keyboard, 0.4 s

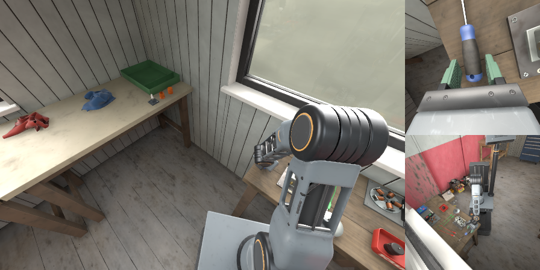R 314 650 383, 42 85 31, 60 0 -80, 50. Base. Head 12 49. Camera 1476, 0 75 66, 100 0 0

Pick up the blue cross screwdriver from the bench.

> f2 x40
